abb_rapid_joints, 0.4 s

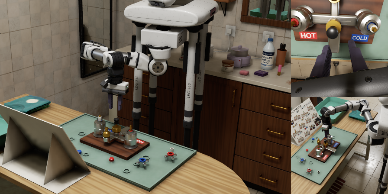R joints 69 100 -76 118 -75 97 50, 648 -62 188, 0 0 -100, 3 -100 0, 32. Torso joints 606. Base. Camera 2271 661 935, -88 -31 -36, -35 94 3
MoveAbsJ [69.1,100.2,-76.3,118.1,-74.6,97.1,49.5], vmax, fine, tool0;
g_MoveTo 31.7;
Set_torso [605.7];
Set_base [0.0,0.0,0.0];

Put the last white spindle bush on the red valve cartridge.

MoveAbsJ [57.2,101.6,-79.0,120.2,-74.2,93.3,62.9], vmax, fine, tool0;
